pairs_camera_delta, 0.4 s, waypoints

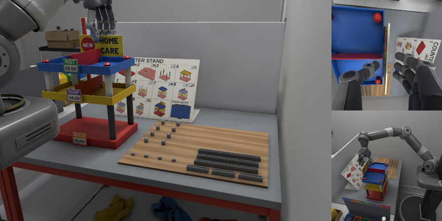R -263 -304 1177, 3 91 41, 32 -40 86, 39, tips 0 -32 176, 30 30 178, 0 30 178, -30 30 178. Base. Camera 491, -1 -94 -33

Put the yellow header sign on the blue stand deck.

position x=+6 y=-18 z=-19 grip=+1 thumb thumb_x=+0 thumb_y=+0 thumb_z=+0 index index_x=+0 index_y=+0 index_z=+0 middle middle_x=+0 middle_y=+0 middle_z=+0 ring ring_x=+0 ring_y=+0 ring_z=+0 | base forward=+0 left=+0 turn_left=+0.0
